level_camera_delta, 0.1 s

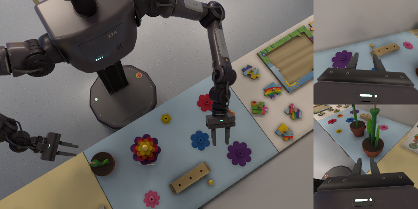R -349 1006 79, 81 58 -12, -15 0 -99, 24. L 277 989 114, 10 53 -84, -99 0 -12, 44. Base. Camera 1127, 0 96 27, 100 0 0

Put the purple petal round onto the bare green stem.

R500500500 L550525492499494500500 B500500500
